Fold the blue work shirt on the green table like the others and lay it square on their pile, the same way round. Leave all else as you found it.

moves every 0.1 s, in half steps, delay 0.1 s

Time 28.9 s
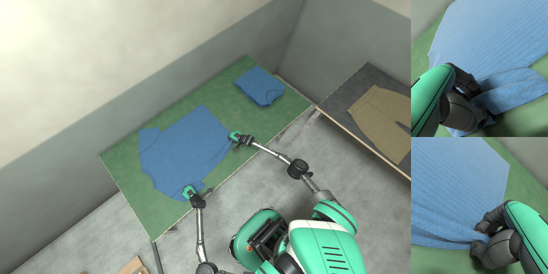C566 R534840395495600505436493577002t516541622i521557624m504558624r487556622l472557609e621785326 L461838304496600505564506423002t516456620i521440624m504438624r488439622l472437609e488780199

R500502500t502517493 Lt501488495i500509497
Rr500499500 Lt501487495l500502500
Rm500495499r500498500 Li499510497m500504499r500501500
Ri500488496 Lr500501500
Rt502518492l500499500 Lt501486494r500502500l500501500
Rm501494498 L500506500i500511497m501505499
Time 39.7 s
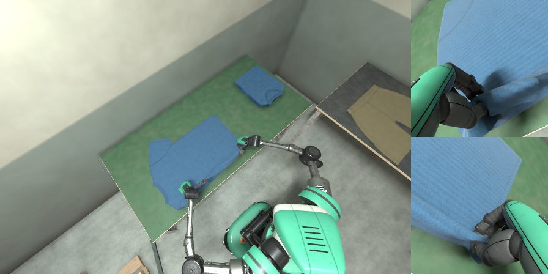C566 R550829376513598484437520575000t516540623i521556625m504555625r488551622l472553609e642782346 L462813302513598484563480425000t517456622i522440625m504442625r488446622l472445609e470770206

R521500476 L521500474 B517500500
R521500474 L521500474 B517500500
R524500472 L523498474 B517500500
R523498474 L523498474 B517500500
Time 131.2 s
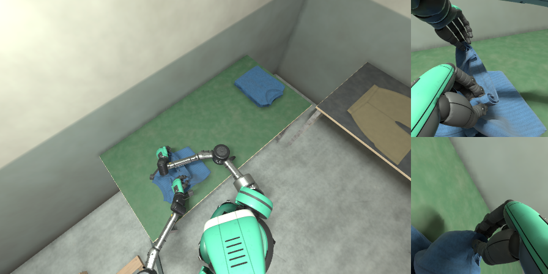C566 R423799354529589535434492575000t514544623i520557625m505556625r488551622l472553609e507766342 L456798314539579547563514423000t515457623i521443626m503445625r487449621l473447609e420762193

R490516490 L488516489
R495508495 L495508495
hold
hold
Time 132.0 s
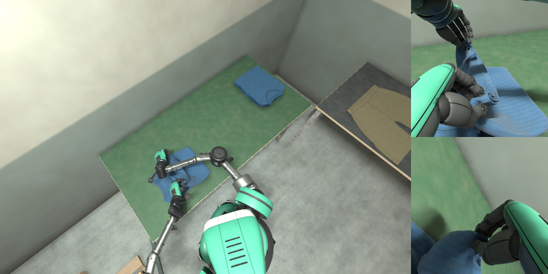C566 R421802352528589536434491574000t514544623i520557625m505556625r488551622l472553609e506767341 L454801312540578548563514424000t515457623i521443626m503445625r487449621l473447609e420764190

hold
hold
L502498500
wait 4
R495500495 L495502495
R488504489502500498500 L488504488500500498500
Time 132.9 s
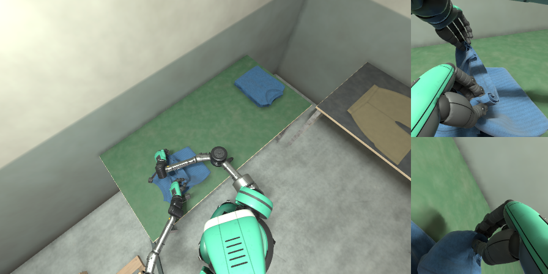C566 R421802353528589536434491574000t514544623i520557625m505556625r488551622l472553609e505767340 L454801312540578548563514424000t515457623i521443626m503445625r487449621l473447609e420764190

R479506482 L481506482501502496500
R474508479504498499500 L474510479501502494500
R468514473 L468514473501500494500
R465518471504498501500 L465518471501500494500e502500460
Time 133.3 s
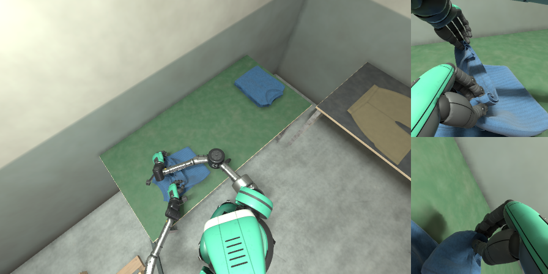C566 R416804349529588538433490574000t514544623i520557625m505556625r488551622l472553609e500768336 L449803309543576548563513423000t515457623i521443626m503445625r487449621l473447609e420765183

R465520471506498501500 L463520468501502494500e502498460
R465522471506498499500 L463522468503500494500e503500462
R467526473504498499500 L465526471503500494500
R467524473 L468526473
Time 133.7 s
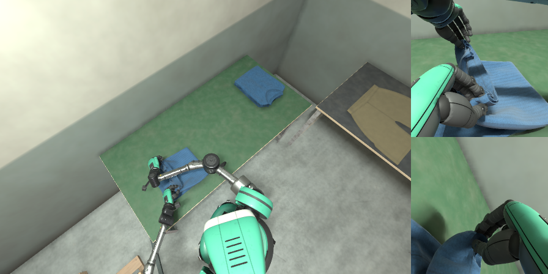C566 R408809343529586541432489573000t514544623i520557626m505556625r488551622l472553609e493769328 L441807302546574549563511423000t515457623i521443626m503445625r487449621l473447609e420765175

R470528476502498500500 L470530474501500496500
R472530476504496501500 L472530476501500496500
R472532478 L472534476501502496500
R472534478504498499500 L472534476501502496500
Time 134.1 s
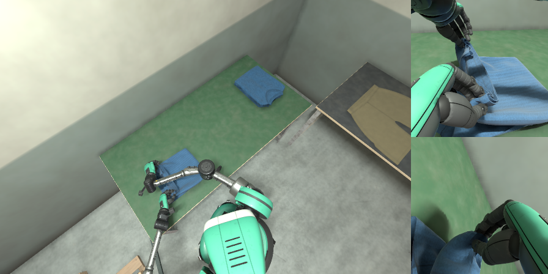C566 R402815337529586543431487571000t514544623i520557626m505556625r488551622l472553609e487772320 L435814297549572550563510423000t515457623i521443626m503445625r487449621l473447609e421765171

R474538479 L474538477501500496500
R476540479502498500500 L478540479501500496500
R479534484502496500500 L481536482
R484530487 L484530487
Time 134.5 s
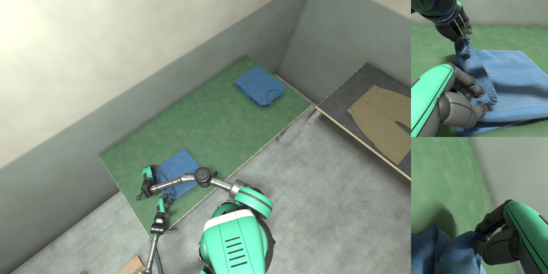C566 R396824333529584545430487570000t514544623i520557626m505556625r488551622l472553609e482775310 L429822292551570550563509423000t515457623i521443626m503445625r487449621l473447609e422765169

R489524492 L490524490500500500500e500504500
R491516494 L493516493e501506496
L497510495e500504498
R498500498 Le500500500
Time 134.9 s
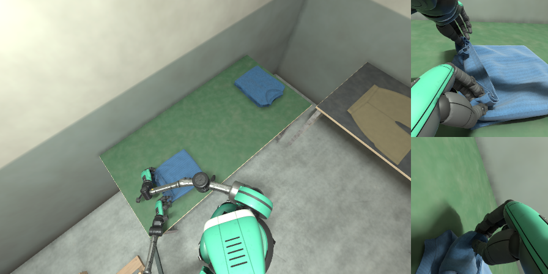C566 R393828331529584545429487570000t514544623i520557626m505556625r488551622l472553609e481777305 L427827290551570550563509423000t515457623i521443626m503445625r487449621l473447609e422766169

hold
hold
R502500500502500500500 L500498500
hold
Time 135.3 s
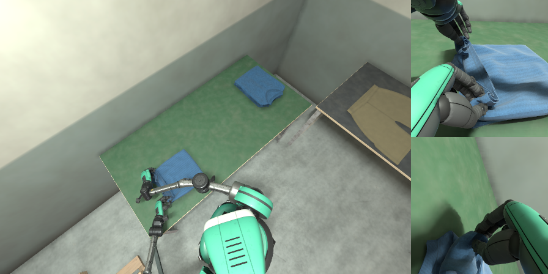C566 R394828331529584546429486569000t514544623i520557626m505556625r488551622l472553609e481777305 L427827290551570550563509423000t515457623i521443626m503445625r487449621l473447609e422765169

R504494503500500500500 L504494503
R507486505 L509486506498502500500
R512476511498500502500e512484535 L514476511
R519466516 L521464518496502501500
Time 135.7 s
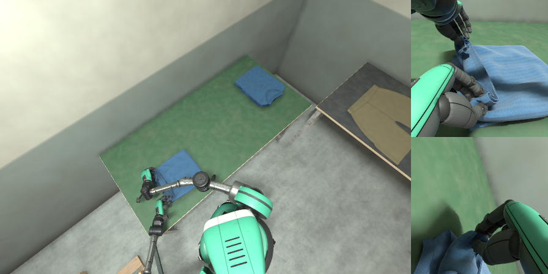C566 R395826332528584546429486569000t514544623i520557626m505556625r488551622l472553609e482775310 L428824292552570549563508423000t515457623i521443626m503445625r487449621l473447609e421765170

R528454522498500502500 L526454523494504501500
R535446527 L533446529492504500500
R539442532497500504500 L539442532492504500500
R541442532495500503500 L538442534492506500500
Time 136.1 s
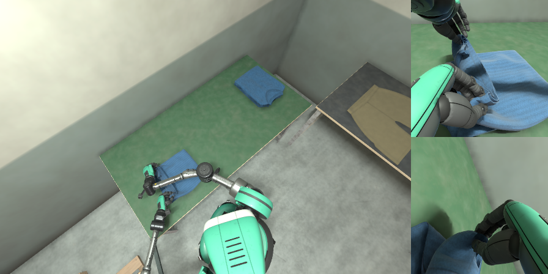C566 R402815338526586545429485569000t514544623i520557626m505556625r488551622l472553609e489771323 L435814297553573544561504421000t515457623i521443626m503445625r487449621l473447609e421760174

R543442533 L540442534493506503500
R543444533498500502500 L540442534493506503500e499462538
R542446535495498503500 L542446535493506503500
R544446535 L542446537493506503500
